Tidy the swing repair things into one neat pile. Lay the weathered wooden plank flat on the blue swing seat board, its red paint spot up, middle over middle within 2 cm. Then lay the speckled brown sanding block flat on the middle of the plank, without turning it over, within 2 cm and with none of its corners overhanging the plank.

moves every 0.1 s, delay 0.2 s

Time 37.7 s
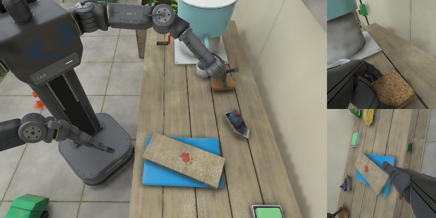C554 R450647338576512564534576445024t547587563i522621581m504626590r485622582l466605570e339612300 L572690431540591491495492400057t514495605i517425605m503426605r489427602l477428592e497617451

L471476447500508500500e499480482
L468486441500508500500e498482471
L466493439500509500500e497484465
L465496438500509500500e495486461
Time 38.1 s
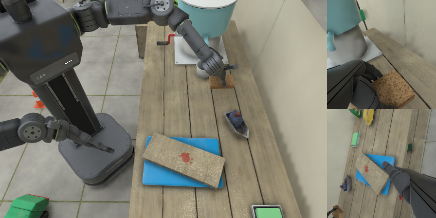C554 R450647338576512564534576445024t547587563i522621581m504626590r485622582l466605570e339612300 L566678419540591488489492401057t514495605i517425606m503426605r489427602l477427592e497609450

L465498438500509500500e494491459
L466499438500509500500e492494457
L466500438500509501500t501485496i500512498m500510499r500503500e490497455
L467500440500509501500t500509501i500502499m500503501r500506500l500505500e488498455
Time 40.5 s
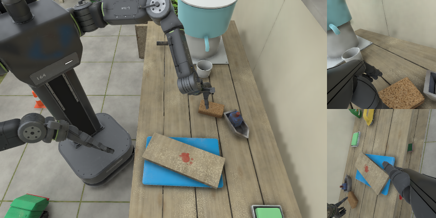C554 R450647338576512564534576445024t547587563i522621581m504626590r485622582l466605570e339612300 L548682395536591481466494406080t513508604i517416606m503414605r489413603l477416588e495602439

hold
hold
L499499501
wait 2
L504512500t500496500i500502499m500504500r500504500l499501501
L509524498500501499500
L512532497i500501499e501530488
L511531496t500499500i500498499e501532487
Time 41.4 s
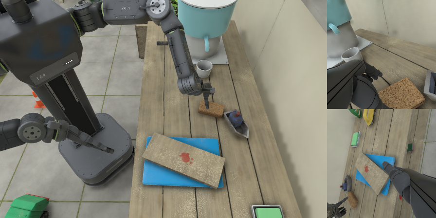C554 R450647338576512564534576445024t547587563i522621581m504626590r485622582l466605570e339612300 L548684396536591482466494406076t513505604i517418606m503416605r490415603l477417588e495603438

L508524497i500497498e500527493
L505517499t500497500i500498498m500503500r500503500l500502501
L503510500t500491500i501492498m500509500r500509500l501507503
Lt500488500m500512500r500511500l501509503
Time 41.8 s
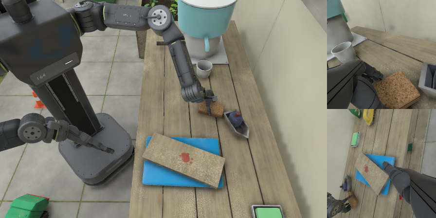C554 R450647338576512564534576445024t547587563i522621581m504626590r485622582l466605570e339612300 L552693394537591481465495406071t513503604i517421607m503418605r490417603l476418589e495611435

L500502500t500488500m500512500r500511500l500511502
L500501500t500499500i500501500m500499500r500500499l500503501
L500501500t500486500i499508502m500502500l499495499
Lt500474498i499514503m500505499r500498500
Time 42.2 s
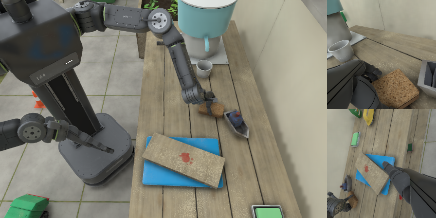C554 R450647338576512564534576445024t547587563i522621581m504626590r485622582l466605570e339612300 L553695394537591481465495406065t513497604i518413605m503427605r489427603l477428592e495614434

L500501501t500467495i499516502m500509499r500501500l500498499
L500500501t499472495m501511498r500506500l501502501
L500493501t499472494i500511500m501514498
L499483500t499472495l501504501
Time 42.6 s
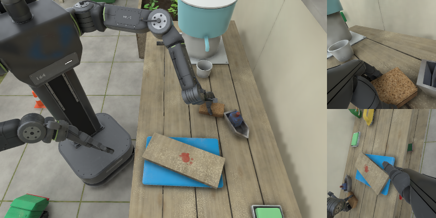C554 R450647338576512564534576445024t547587563i522621581m504626590r485622582l466605570e339612300 L553695394537591481465495406057t514493605i517422607m503424605r489424602l476422591e495614434

L497467497r501506500l501505501
L493454491499502500500t498471495l501503501
L485452477500503500500r501506500l500500501
L476459462500504500500e494479482
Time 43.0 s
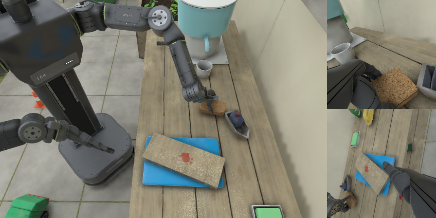C554 R450647338576512564534576445024t547587563i522621581m504626590r485622582l466605570e339612300 L553690393537591481465495406057t515493605i517423607m503424605r489425602l477426592e495612435

L469471449500505500500e490483465
L465483442500505500500e486488455
L463491439500505500500t497470494m501511499e482492449
L462496438500505500500e479498447
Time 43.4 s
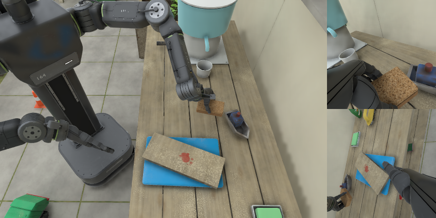C554 R450647338576512564534576445024t547587563i522621581m504626590r485622582l466605570e339613300 L546678381536591479461494408057t515494605i517424607m503425605r490426602l477424591e494605432

L462498438500505500500e475501446
L462499438500505500500t496470494l501502500e471505444
L462499437499506500500e467506445
L462500438499506500500e464511446
